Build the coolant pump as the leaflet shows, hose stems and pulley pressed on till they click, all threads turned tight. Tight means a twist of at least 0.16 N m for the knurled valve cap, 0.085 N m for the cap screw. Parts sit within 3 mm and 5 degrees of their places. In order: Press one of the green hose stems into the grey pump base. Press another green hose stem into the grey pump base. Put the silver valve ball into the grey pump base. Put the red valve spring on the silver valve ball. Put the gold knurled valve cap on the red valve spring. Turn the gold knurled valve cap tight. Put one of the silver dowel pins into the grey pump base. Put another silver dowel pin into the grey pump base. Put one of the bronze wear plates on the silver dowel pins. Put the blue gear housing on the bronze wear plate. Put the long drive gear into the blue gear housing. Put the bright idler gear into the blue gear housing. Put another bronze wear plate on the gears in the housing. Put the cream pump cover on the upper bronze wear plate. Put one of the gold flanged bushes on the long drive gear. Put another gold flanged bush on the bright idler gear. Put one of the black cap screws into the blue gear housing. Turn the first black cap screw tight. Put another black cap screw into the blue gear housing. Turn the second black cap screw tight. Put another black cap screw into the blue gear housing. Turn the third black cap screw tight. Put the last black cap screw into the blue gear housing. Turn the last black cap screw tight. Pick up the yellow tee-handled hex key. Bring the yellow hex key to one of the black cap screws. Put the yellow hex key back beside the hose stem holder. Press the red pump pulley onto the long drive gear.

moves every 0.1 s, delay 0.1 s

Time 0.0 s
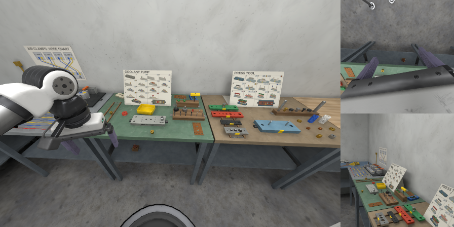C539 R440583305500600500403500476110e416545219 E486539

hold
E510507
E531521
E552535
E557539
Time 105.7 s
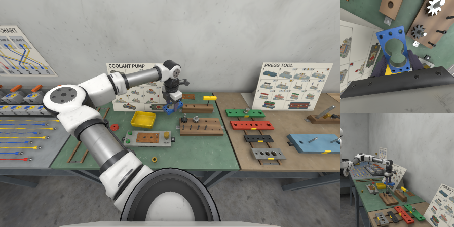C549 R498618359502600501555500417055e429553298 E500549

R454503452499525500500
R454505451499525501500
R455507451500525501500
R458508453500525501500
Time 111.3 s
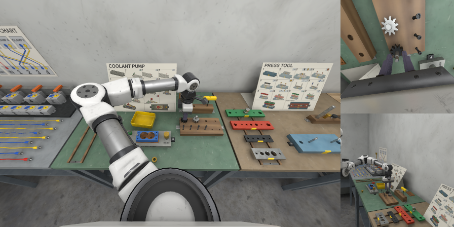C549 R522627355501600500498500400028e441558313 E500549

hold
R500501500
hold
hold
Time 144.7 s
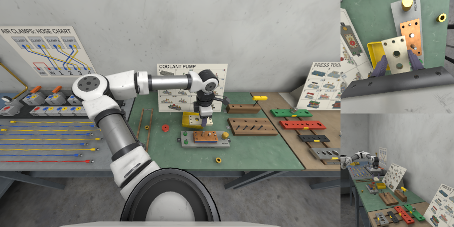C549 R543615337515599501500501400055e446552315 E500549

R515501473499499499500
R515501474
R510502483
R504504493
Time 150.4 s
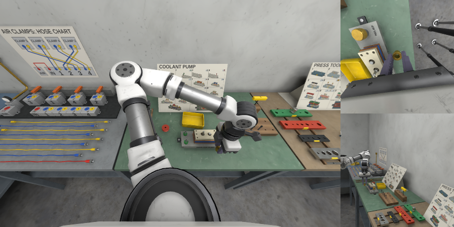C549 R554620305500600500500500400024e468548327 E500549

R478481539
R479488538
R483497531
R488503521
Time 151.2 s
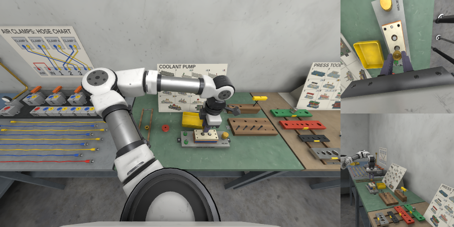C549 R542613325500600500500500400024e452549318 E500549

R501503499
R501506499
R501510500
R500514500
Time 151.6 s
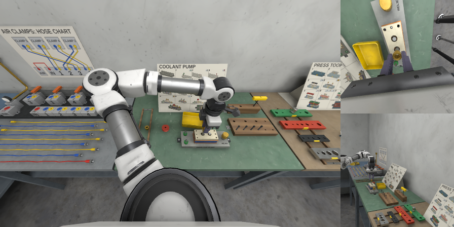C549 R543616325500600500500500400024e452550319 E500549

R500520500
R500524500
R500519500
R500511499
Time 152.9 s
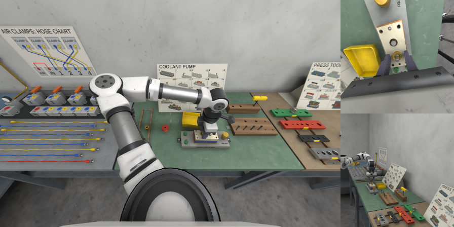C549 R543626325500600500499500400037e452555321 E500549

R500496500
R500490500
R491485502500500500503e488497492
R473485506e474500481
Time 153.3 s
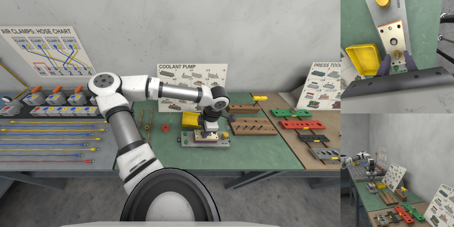C549 R541622325500600500499500400037e451553319 E500549

R457489511
R447496514
R442502514
R440505514
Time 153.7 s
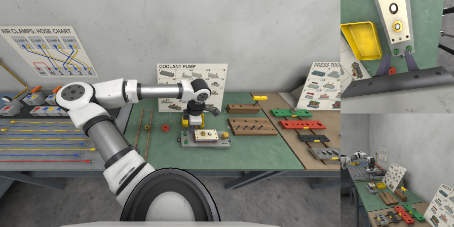C549 R520619331500600500499500400040e433555303 E500549

R440507514
R441508515
R442510515
R442512514
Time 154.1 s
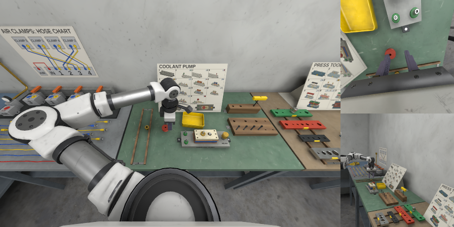C549 R497622337501600500499500400040e422559289 E500549

R443513514
R446515513
R455516511
R468516508
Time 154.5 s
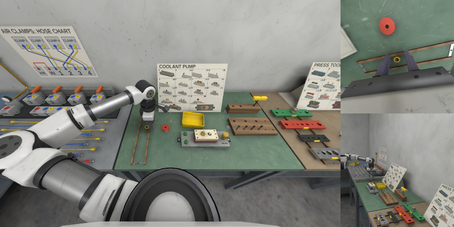C549 R472629343501600500499500400040e414565272 E500549

R482512505
R493505502
hold
hold
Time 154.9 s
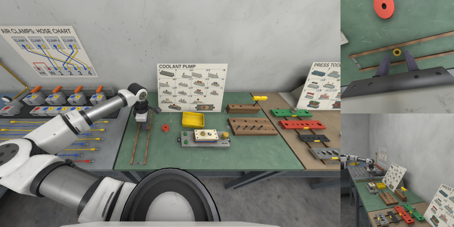C549 R467632344500600500499500400040e414566270 E500549

hold
R500508500
R500516500
R500517500
R500513500
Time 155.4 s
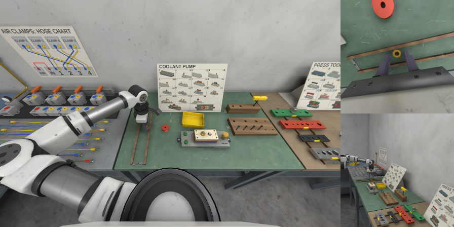C549 R467635344500600500499500400040e414568270 E500549

R500507500
hold
hold
R500500500500500500460
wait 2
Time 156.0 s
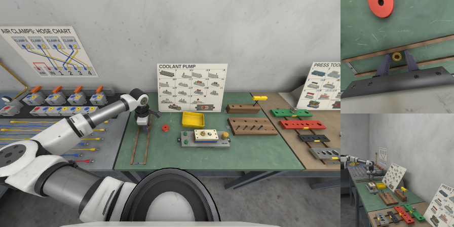C549 R467639344500600500499500400040e413570271 E500549

hold
hold
hold
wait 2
R500496500
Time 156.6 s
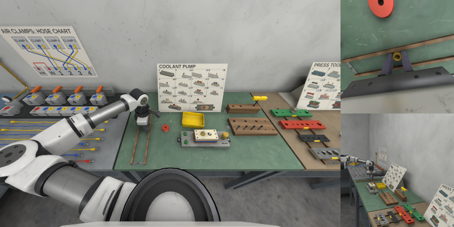C549 R467639344500600500499500400023e413570271 E500549

R501489500
R505474499e500491499
R511461498
R523456495
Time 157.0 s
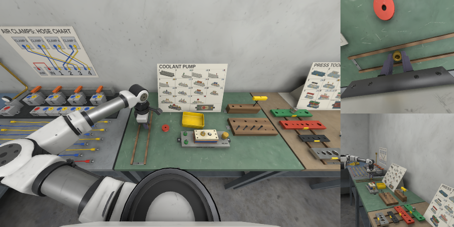C549 R469629344500600501499501400023e414566271 E500549

R535458492
R545464490
R551471489
R554477489
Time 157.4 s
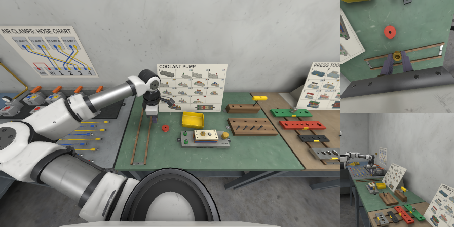C549 R487613340500600500499500400023e419556280 E500549

R555483488
R557488487500500499500
R558491487
R558495488
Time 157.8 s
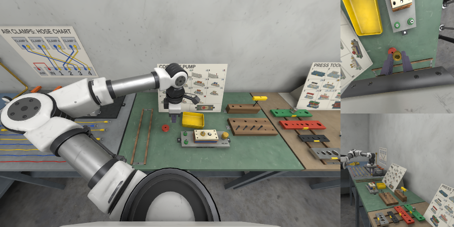C549 R512607334500600500499500400023e429548295 E500549

R558499488
R558503487e540503544
R557507487e543511544
R553515488e545508538
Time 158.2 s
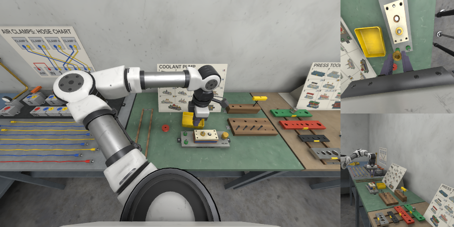C549 R537608328500600500499500400023e447548314 E500549

R547520490
R532522493
R517521497
R506513499
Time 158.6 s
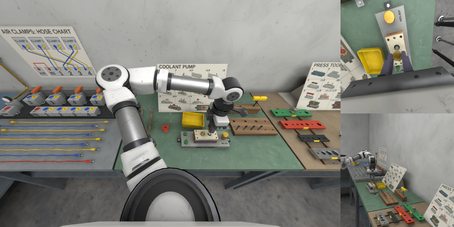C549 R551617325500600500499500400023e460550324 E500549

R502505499
hold
hold
R499503501
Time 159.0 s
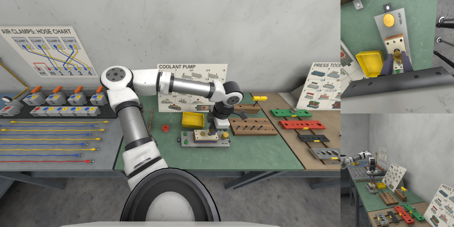C549 R552618325501600500499500400023e461551324 E500549

R499506501
R500510500
R500512500
R500510500
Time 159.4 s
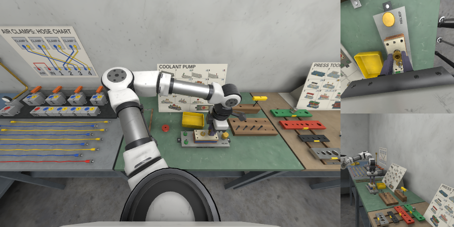C549 R552622325500600500499500400023e461552325 E500549

R500508500
R500506500
R500506500
R500504500
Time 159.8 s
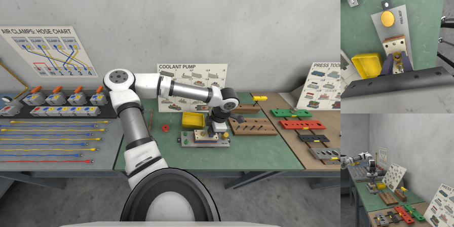C549 R552626325501600500499500400023e461554325 E500549

hold
hold
R500500500500500500513
hold
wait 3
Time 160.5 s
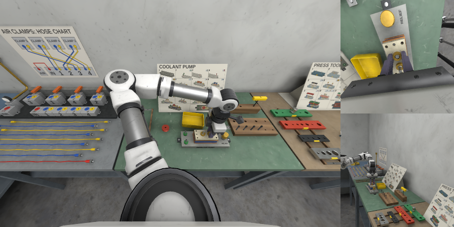C549 R552626325501600500499500400036e461554325 E500549

hold
R500499500
R500492500
R503484501500498500488
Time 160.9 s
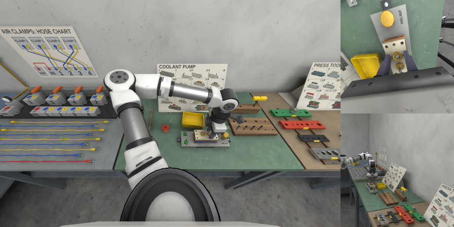C549 R552625325501600500499500400036e461553325 E500549

R515483505500486500500
R530486509500473500500
R543492513499465500500
R549497515500461500500
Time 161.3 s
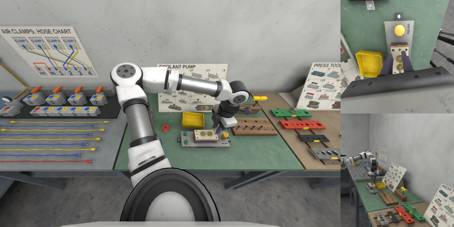C549 R563619329500600499533499406024e472549329 E500549

R551501516500459500500
R551504516500458500500
R549507515500458500500
R545509514501460500500
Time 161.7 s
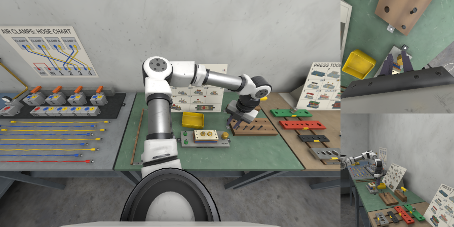C549 R585620335500600499582499443024e495547333 E500549

R534511511501464500500
R523511507501470499500
R511508504500483499500
hold
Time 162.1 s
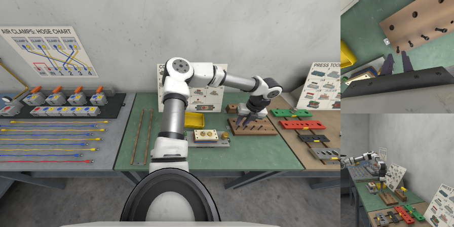C549 R596624338501600499598499481024e506548333 E500549

R499500501500499500500
hold
R500500500
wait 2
R500504500501501500500
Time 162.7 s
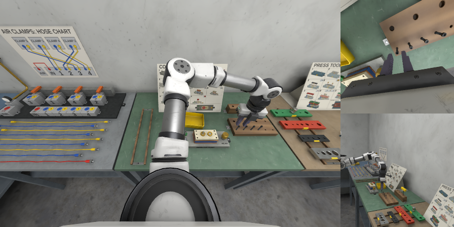C549 R596624339501600499598499482024e506548333 E500549

R500509500
R501511500
R501510500500500500476
R500506499
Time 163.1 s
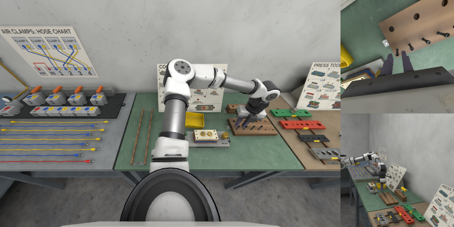C549 R596628339500600500598500482024e507550333 E500549

hold
R500500500
hold
hold
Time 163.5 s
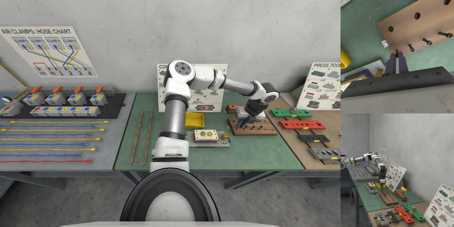C549 R596629339501600500598499482009e507550334 E500549

R500498500
R500484500
R497470500500498500500
R485467498500487500500e481492498
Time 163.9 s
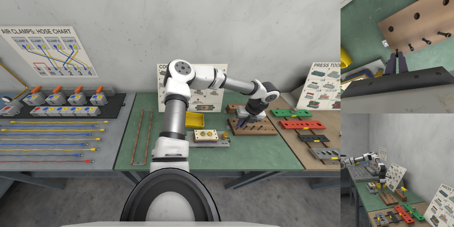C549 R596624338501600500598499482009e506547332 E500549

R470472496500475500500e466502501
R456479494499467500500e455501499
R448483493499464501500e448501496
R444486492500463501500e445500491
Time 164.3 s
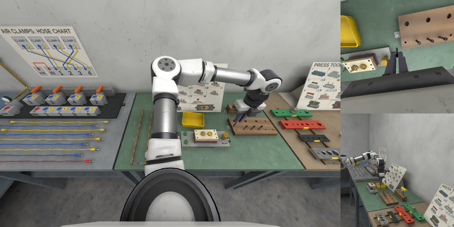C549 R582613337501600500598499520009e487547332 E500549

R443490492500462501500e445497486
R443492491499462501500e444503484
R443494491499462500500e445502479
R444497492499462500500e447495472
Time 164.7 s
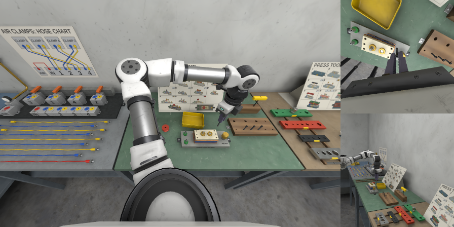C549 R557608333500600500572500570009e463547324 E500549

R448499493499463501500e453490469
R460503494499467501500e466492474
R473507496500473501500
R487506498500484500500
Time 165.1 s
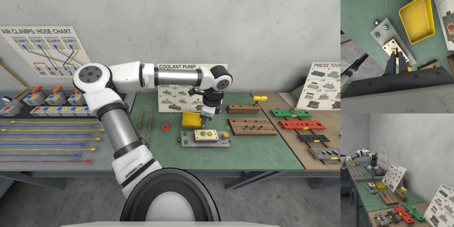C549 R539608331500600500532500595009e449545315 E500549

hold
R500500500
hold
R500501500
R500505500
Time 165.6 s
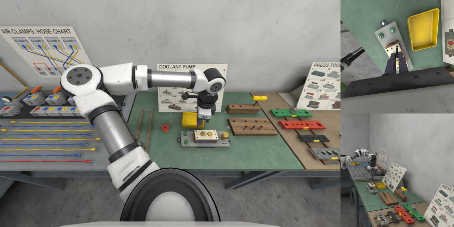C549 R535610330500600500519500598009e446544312 E500549

R500510501
R500513501
R500514500
R500516500
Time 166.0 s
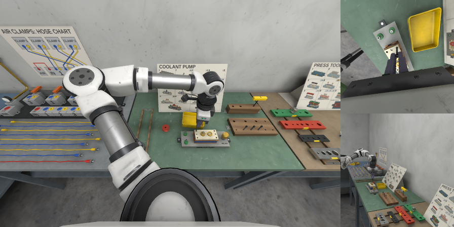C549 R535614330500600500519500598009e446546313 E500549

R500518500
R500519500
R500519500
R500514500
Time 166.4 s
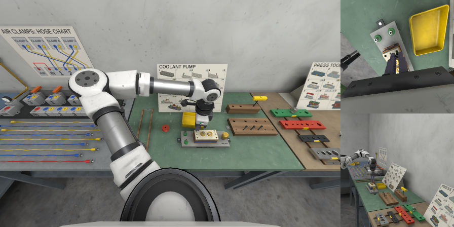C549 R535622330500600500519500598009e447549315 E500549

R500508500
R500504500
hold
hold
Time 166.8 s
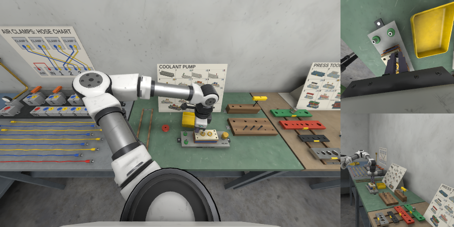C549 R535625330500600500519500598008e447550315 E500549

R500502501500524500500
R500502501500549500500e498515503
R500502501500559500500
R500502501500560500500
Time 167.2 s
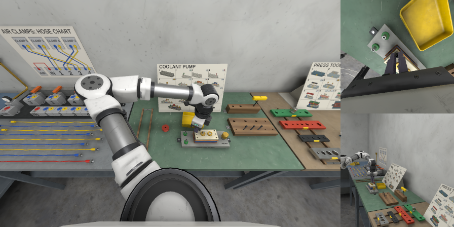C549 R535625330500600500560500580008e447552316 E500549

R500502501500560500500
R500502501500561500500
R500502501500561500500e496515502
R500502501500560499500
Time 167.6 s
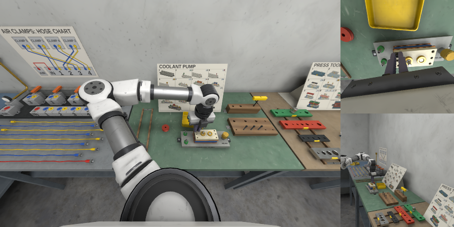C549 R535625330500600500600500503008e446557317 E500549

R500502501500560499500
R500502501500560500500
R500502501500560500500
R500502501500561499500e499515501
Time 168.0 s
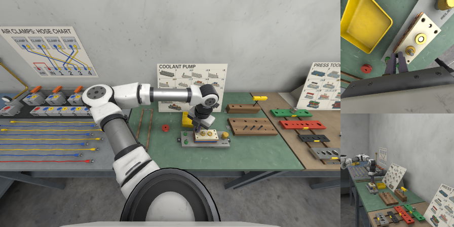C549 R535625330500600500565500424008e445562317 E500549

R500502501500561499500
R500502501500560500500
R500502500500560500500
R500502500500560500500
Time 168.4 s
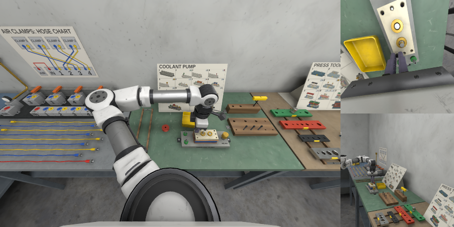C549 R535625330501600500471500404008e444567318 E500549

R500502500500561500500
R500502500500561500500
R500502500500560500500e500511501
R500502500500560500500
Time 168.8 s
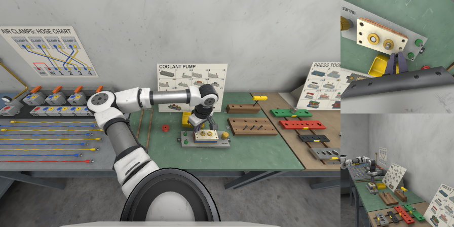C549 R535625330501600500407501462008e445571318 E500549

R500502500500561500500
R500502500500561500500
R500502500500560500500
R500502500500557500511e501510501
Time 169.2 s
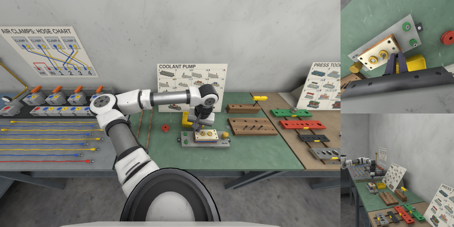C549 R535625331501600500408501539008e445573318 E500549

R500502500500542500500
R500502500500525500500
R500502501500512500500
hold
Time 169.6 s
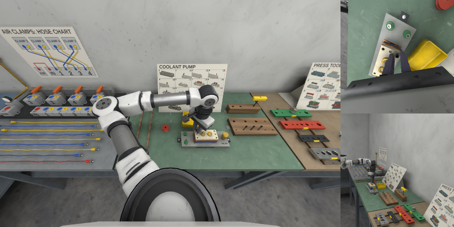C549 R535626330500600500441500581019e445576318 E500549

hold
hold
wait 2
R500500500500477500500
R500499500499454500500
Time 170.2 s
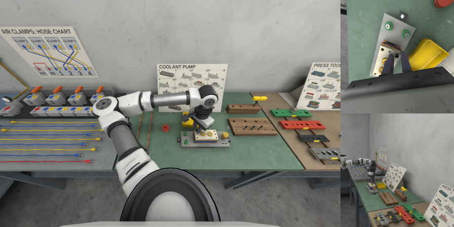C549 R535626331501600500439500579019e445575318 E500549

R500499499499445500500
R500500499500445500500
R499500500500445500500
R499499500500444500500
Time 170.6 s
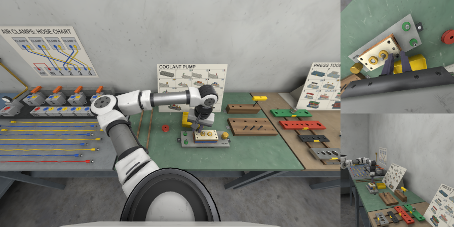C549 R535626330501600500402501520019e445573318 E500549

R500499500500444500500
R501500500500445500500e500497500
R500500500500445500500
R500500500500444500500
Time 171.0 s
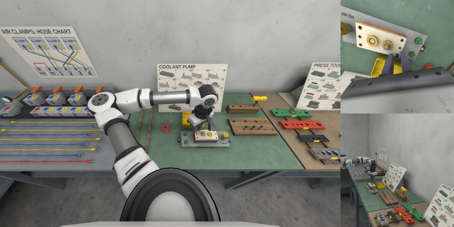C549 R535625330501600500425501433019e444570318 E500549

R500500500500444500500
R500500500500445500500
R500500500500445500500
R500500500500444500500
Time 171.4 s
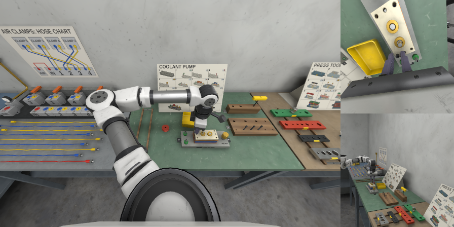C549 R535625330500600500499500400019e445566317 E500549

R500500500500444500500
R500500500500445500500e500494499
R500500500500445500500
R501500500500444500500
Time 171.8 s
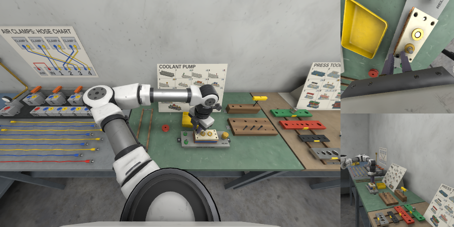C549 R535625330500600500573500432019e445562317 E500549

R501500500500444500500
R500500500500445500500
R500500500500445500500e501492499
R500500500500445500500
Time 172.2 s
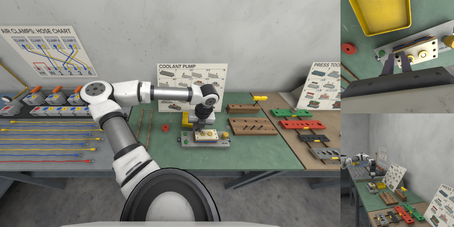C549 R535625330500600500600500508019e446557317 E500549

R500500500500444500500
R500500500500447500481
R500500500500461500500
R500500500500481500500
